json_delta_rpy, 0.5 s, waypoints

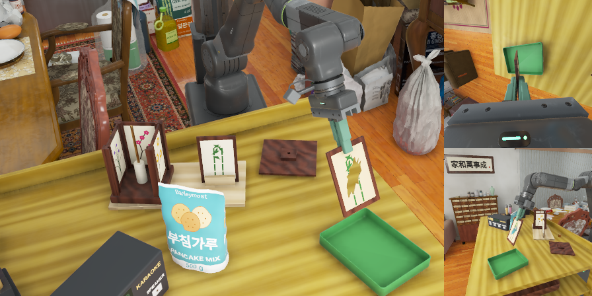R 770 165 1132, 39 17 -90, -85 -32 -43, 4. Camera 1730 -189 1906, -80 8 -60, 15 99 -8

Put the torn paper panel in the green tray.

{"arm": {"position": {"x": 75.6, "y": 48.8, "z": -71.0}, "rotation": {"roll": 2.7, "pitch": -9.9, "yaw": 3.2}, "grip": 0.05}}
